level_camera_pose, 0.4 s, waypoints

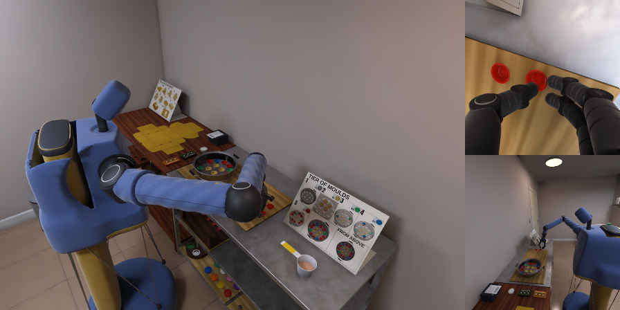R 173 1030 1126, 14 97 19, -60 24 -76, 11, tips 0 -18 176, 15 16 178, -15 16 178. Base. Camera 1093, 1 52 85, 100 -2 0
R543757532514597519440524424011t500500500i500500500m500500500 B500500500

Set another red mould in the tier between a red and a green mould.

R544765531514597519440524424011t500501500
